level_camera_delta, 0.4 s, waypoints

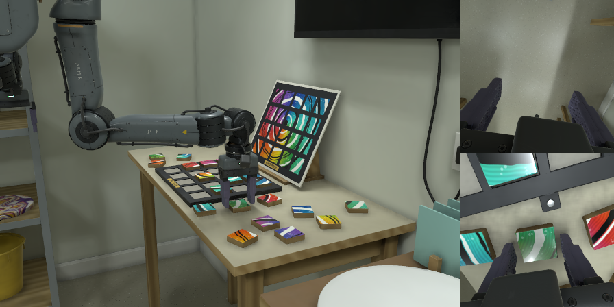R 18 421 1075, 0 100 0, 94 0 35, 62. L -671 279 1329, 0 100 0, 91 0 42, 94. Base. Camera 1246, 0 26 96, 100 1 0

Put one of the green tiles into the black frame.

R500507501500500500481 L500500500 B500500500
